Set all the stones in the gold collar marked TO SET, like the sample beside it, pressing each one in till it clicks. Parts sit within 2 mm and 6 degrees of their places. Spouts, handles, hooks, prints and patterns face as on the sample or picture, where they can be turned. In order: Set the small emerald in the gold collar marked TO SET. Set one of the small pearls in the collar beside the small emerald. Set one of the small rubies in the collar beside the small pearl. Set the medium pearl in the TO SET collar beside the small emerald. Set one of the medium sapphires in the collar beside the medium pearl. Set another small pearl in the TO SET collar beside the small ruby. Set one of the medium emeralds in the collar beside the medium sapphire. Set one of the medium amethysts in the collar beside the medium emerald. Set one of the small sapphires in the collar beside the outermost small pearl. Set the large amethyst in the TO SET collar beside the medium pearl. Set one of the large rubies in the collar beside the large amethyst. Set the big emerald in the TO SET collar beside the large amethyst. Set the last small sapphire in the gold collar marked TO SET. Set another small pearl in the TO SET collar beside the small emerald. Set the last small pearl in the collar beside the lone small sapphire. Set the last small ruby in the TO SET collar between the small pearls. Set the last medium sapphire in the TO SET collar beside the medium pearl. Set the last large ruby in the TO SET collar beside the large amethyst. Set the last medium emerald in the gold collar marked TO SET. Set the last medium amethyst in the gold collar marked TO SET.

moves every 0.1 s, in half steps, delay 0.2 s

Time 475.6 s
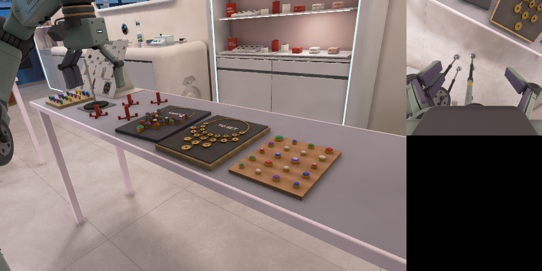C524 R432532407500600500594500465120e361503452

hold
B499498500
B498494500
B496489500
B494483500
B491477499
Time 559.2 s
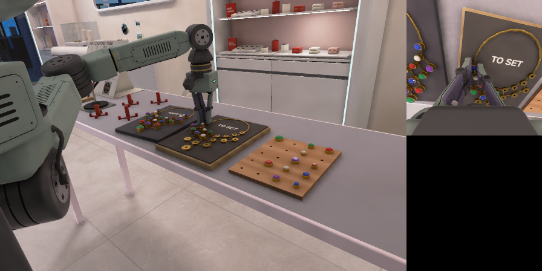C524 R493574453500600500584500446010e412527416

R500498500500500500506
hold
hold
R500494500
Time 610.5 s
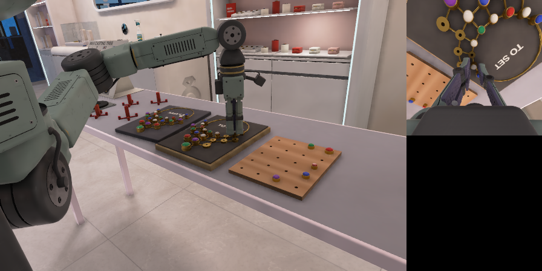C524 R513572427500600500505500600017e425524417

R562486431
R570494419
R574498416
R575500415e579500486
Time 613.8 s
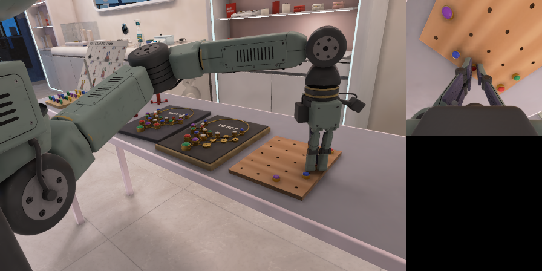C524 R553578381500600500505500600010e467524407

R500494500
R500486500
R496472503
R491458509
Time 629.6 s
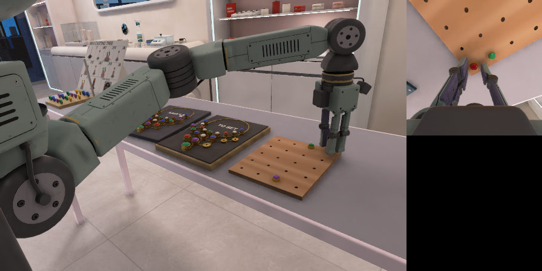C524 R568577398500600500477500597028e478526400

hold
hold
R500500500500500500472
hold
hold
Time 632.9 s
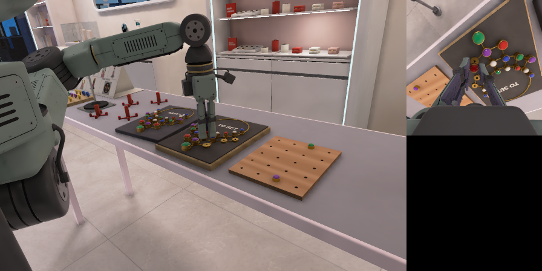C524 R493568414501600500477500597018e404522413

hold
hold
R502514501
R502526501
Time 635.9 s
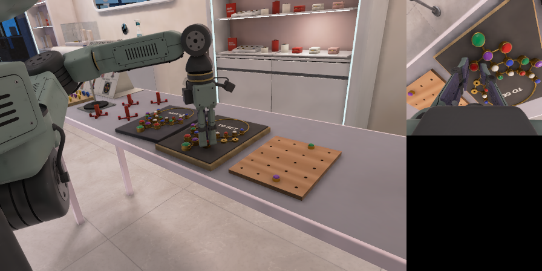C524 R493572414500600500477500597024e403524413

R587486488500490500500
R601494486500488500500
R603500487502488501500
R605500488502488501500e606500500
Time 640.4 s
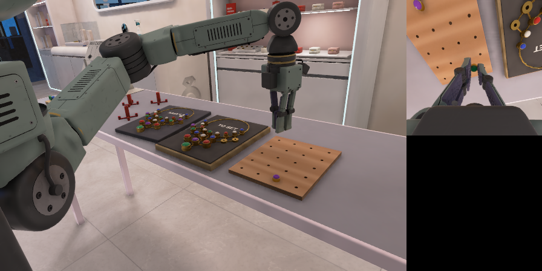C524 R538566411501600500452500587014e448518412

R396502524
R416506520
R436510517
R459514511
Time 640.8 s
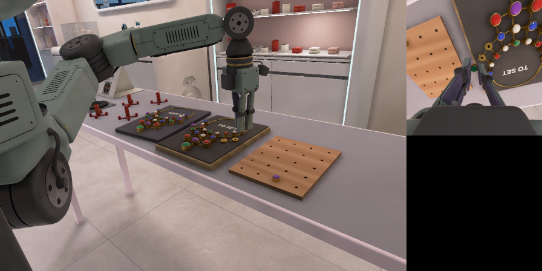C524 R515566416501600500452500587014e425517414

R482514504
R495510502
hold
hold
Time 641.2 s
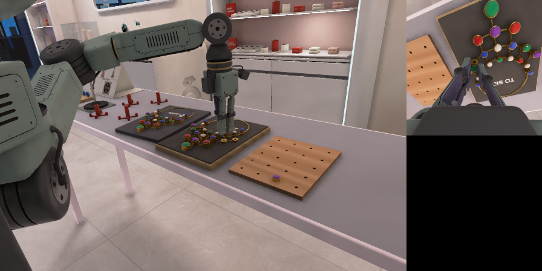C524 R505568419500600500452500587014e415519414

hold
R500514500
R500526500
R500526500
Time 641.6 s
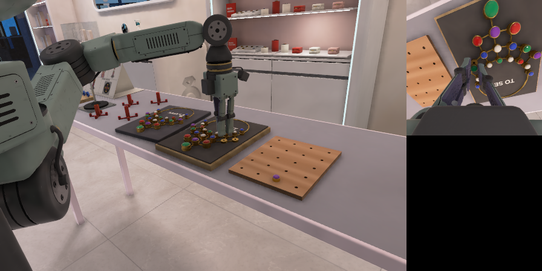C524 R505570419500600500452500588014e415519414

R500516500
R500514500
R500518500
R500520500
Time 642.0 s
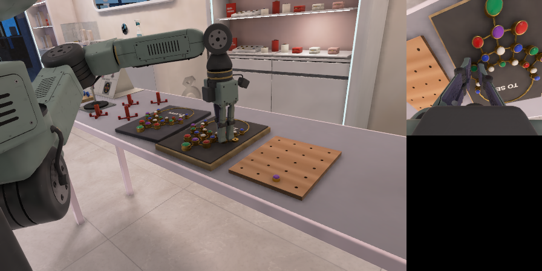C524 R505574419500600500452500588014e415521415

R500526500
hold
hold
R500514500
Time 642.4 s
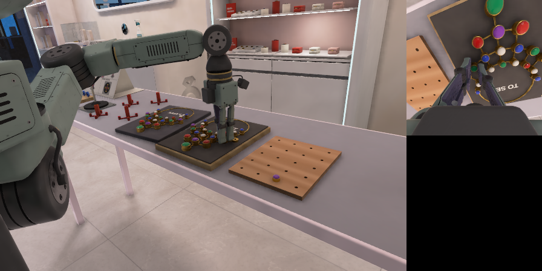C524 R505574419501600500452500587014e415521415

R500502500e499506502
R500498500
R500496500
hold
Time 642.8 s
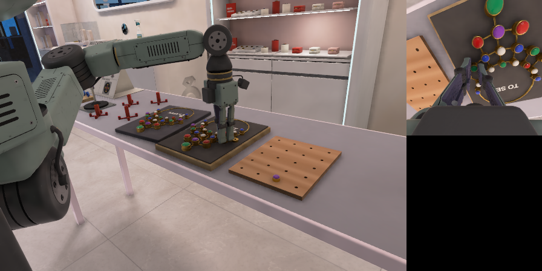C524 R505574419500600500452500587014e415522415

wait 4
R500498500500500500510
R500498500500500500506
R500498500
hold
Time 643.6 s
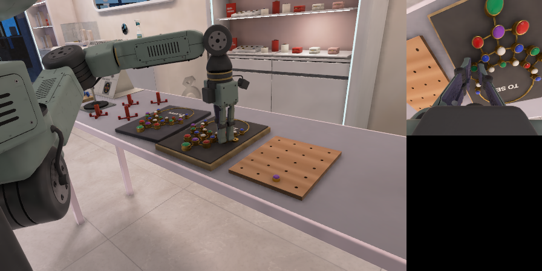C524 R505574419500600500452500588015e415522415

R500494500
R500484500
R505476489500498500500
R515474470
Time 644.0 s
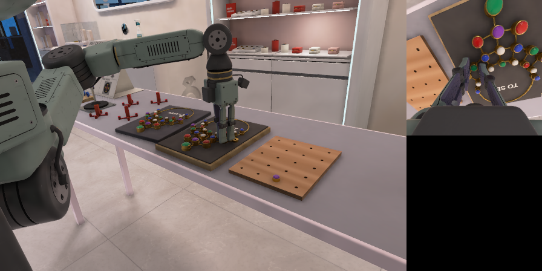C524 R505573419500600500452500587020e415522415

R528478449500496500505
R538486430500494500500
R544492417500492500500
R548496410500492500500
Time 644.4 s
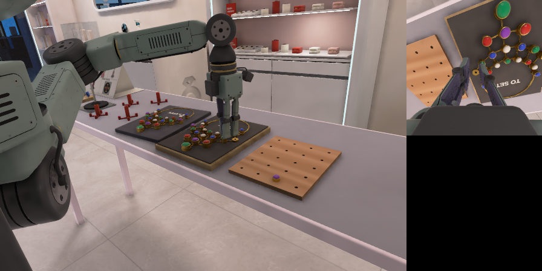C524 R508568413500600500450500587020e418518414

R547500412500492500500e560490497
R546502413500492500500e568516503
R544502417498494499500e569518501
R544504417498494499500e567502491
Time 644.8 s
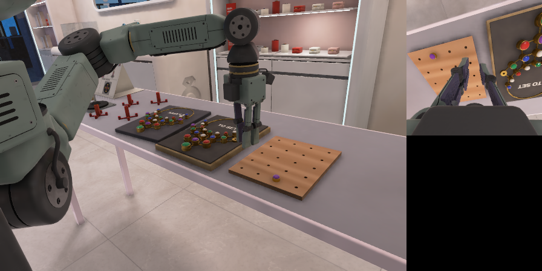C524 R518567394500600500445500583025e430514413

R537512427500494500500
R527524446500494500500
R518528469
R509526487
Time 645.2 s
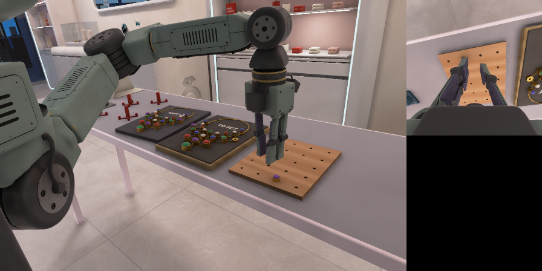C524 R527568377500600500441499581025e444515412

R502518496
hold
hold
hold
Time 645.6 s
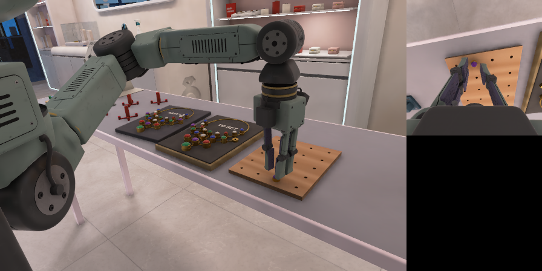C524 R529573372500600500440500580025e448517411

hold
R500512500
R500524500
R500524500
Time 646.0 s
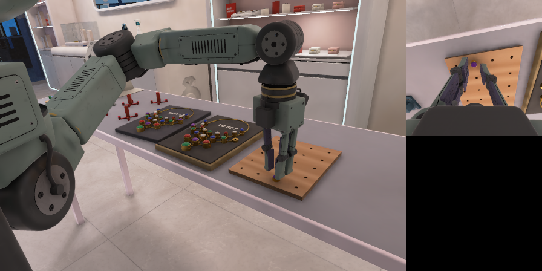C524 R529574372500600500440500580025e448517411

R500516500
R498508499
hold
hold
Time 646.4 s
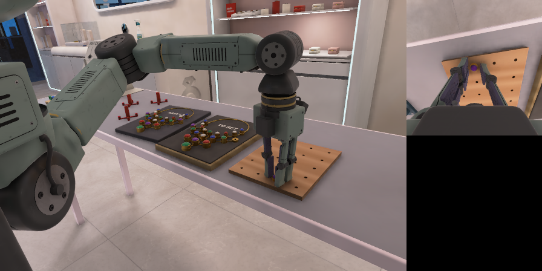C524 R529578372500600500440500580025e448518412

R500500500500500500475
hold
hold
hold
hold
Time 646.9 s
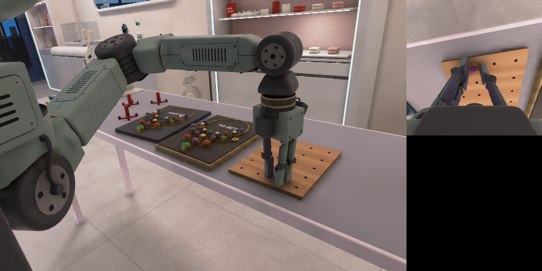C524 R529578372500600500440500580021e448519412

hold
hold
hold
R500498500
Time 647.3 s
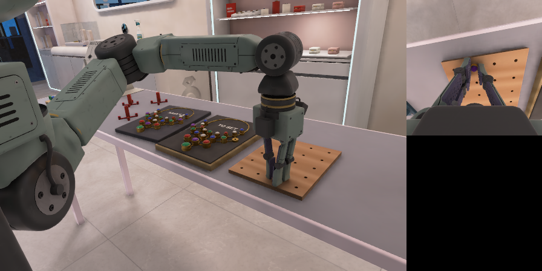C524 R529578372500600500440500580014e448519412

R500492500
R499482502
R498466508
R495454518
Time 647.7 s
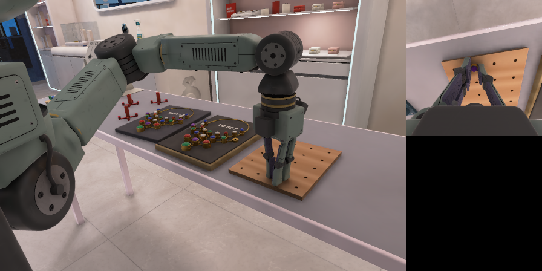C524 R529578372500600500440500580014e448518412

R485454542
R476460566
R470476586
R466490593
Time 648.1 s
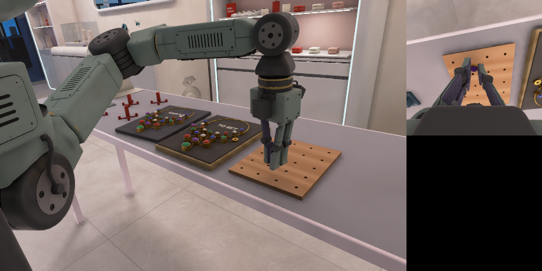C524 R528569377500600500440500580014e445515412

R466498595
R466500595
R467502591
R469502587
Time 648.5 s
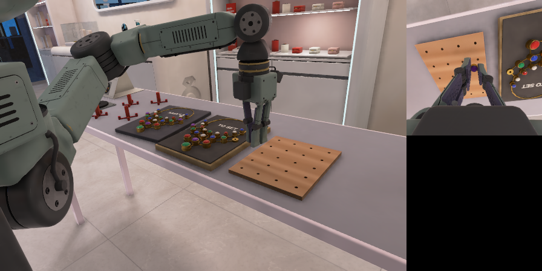C524 R521566396500600500440500580014e433517414

R474504574
R479508554
R488514532e490516506
R495516515
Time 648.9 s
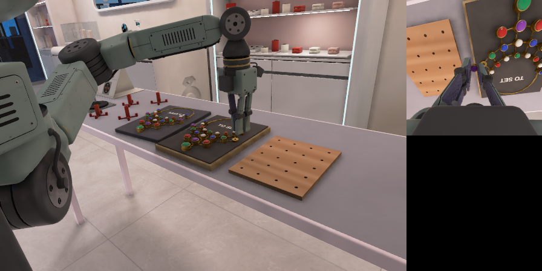C524 R514566414500600499440500580014e425520415

hold
hold
hold
R502514501
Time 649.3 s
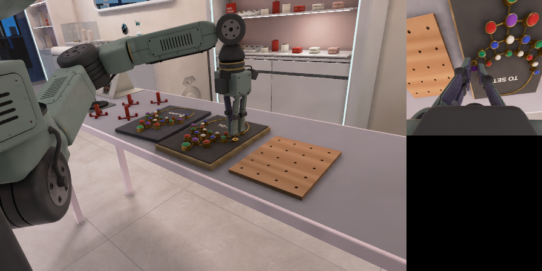C524 R513569419500600500440500580014e423522416

R502526501
R500524500
R498516499
R500516500
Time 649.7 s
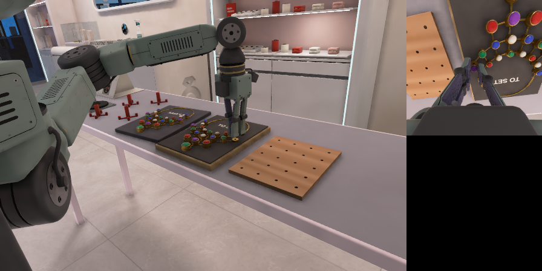C524 R513571419500600500440500580014e424523416

R500518500
R500520500
R500524500
R500526500
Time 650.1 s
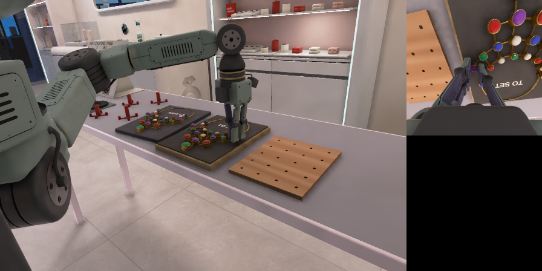C524 R513574419500600500440500580014e423524417

R500524500
R500514500
R500502500
R500498500
R500496500
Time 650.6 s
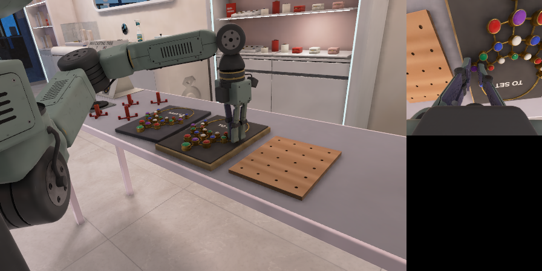C524 R513574419500600500440500580014e423524417

hold
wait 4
R500496500500500500510
R500496500500500500506
hold
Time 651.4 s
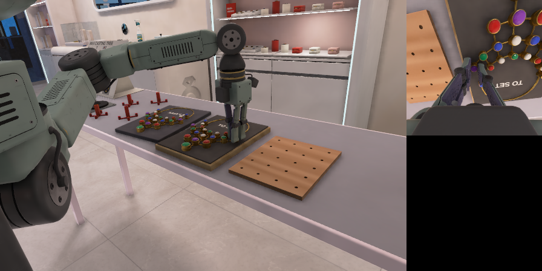C524 R513574419500600500440500580014e423524417

hold
R500496500
R500484500
R500466500500500500540
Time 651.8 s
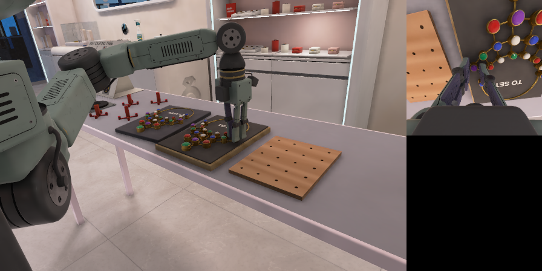C524 R513573419500600500440500580020e423524417

R497448501500500500540
R485432508500500500540
R470418519500500500540
R455418527500500500540
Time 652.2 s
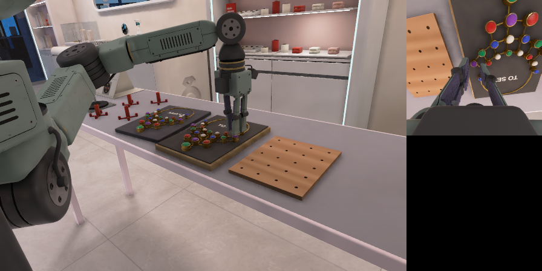C524 R513567419500600500440500580026e424521416

R443430532499500502540
R443442534499500502540
R450454528500500500540
R464466522500500500540
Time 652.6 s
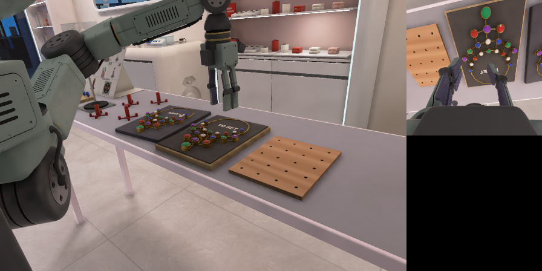C524 R502548426500600500440500580064e416513412

R478478513499500502533
R487490507
hold
hold
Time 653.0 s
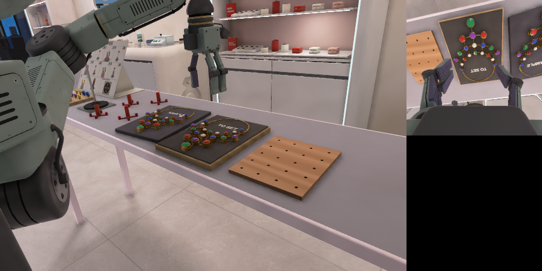C524 R495542430500600500440500580100e412511411

hold
hold
hold
hold
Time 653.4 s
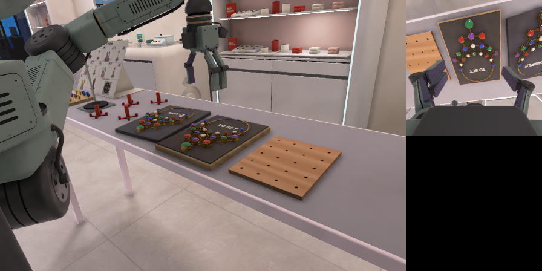C524 R495541430500600500440500580111e412511411

hold
hold
hold
hold
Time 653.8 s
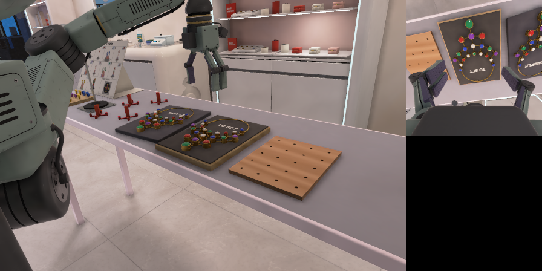C524 R495541430500600500440500580111e412511411

hold
hold
hold
hold
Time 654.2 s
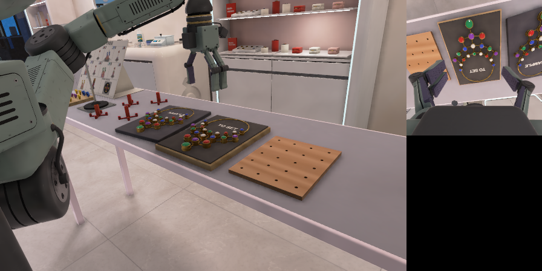C524 R495541430500600500440500580111e412511411

done
